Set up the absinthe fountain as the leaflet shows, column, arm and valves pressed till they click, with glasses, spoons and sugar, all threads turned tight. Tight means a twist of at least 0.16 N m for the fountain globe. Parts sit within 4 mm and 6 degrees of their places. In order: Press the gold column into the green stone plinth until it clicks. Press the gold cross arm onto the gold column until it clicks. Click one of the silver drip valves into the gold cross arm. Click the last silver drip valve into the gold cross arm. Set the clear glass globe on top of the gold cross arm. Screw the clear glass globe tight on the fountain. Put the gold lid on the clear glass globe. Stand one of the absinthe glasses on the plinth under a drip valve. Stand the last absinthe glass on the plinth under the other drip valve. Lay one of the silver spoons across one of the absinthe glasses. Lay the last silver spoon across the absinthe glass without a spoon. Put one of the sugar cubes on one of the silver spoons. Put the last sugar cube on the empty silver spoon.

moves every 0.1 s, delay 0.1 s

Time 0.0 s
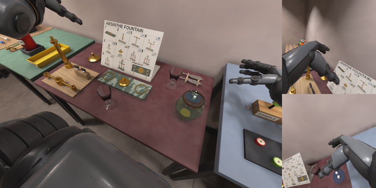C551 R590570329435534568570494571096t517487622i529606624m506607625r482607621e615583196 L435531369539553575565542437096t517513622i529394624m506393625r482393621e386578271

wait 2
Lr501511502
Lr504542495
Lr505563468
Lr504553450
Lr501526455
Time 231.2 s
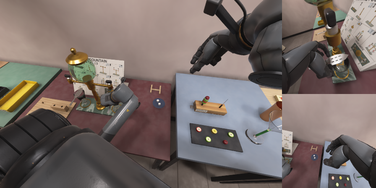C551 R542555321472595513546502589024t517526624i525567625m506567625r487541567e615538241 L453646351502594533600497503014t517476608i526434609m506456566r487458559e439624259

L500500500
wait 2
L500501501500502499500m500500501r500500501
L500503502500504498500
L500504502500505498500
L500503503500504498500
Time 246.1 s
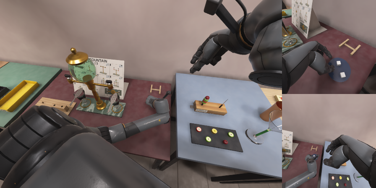C551 R542555321472595513546502589024t517526624i525567625m506567625r487541567e615538241 L525674369536586537583489445015t517475623i525432625m506456575r487460566e456622287

hold
hold
L503503503500499500500t500499500i500502500
L506507507500498500500
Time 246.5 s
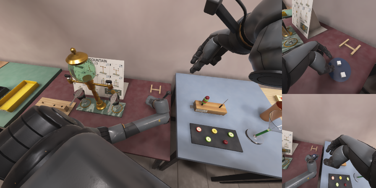C551 R542555321472595513546502589024t517526624i525567625m506567625r487541567e615538241 L525674369536586537583489445015t517475623i525432625m506456575r487460566e456622287

L510512511500497500500t500494499i499506499m500500497r500500498
L512516514499496500500t499500500i500501500m500500501r500500501
L511513512t500497499i500503499m500500499r500500499
L507509509500498500500t500501501i500498501m500500502r500500501
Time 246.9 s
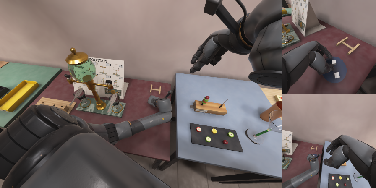C551 R542555321472595513546502589024t517526624i525567625m506567625r487541567e615537241 L529679374534586538585489449010t517472623i525436624m506456574r487460566e463621290

Lr500500501
L500501501
hold
Lt500496500i500504500
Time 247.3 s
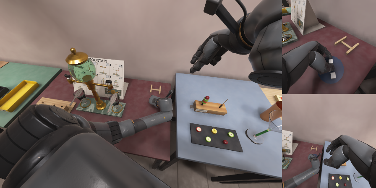C551 R542555321472595513546501589024t517526624i525567625m506567625r487541567e615538241 L530681376534586538586489450011t517473624i525434625m506456575r487460567e467620292

Lt500494500i499506500
Lt500494500i499507500
Lt500494500i499507500
Lt500497500
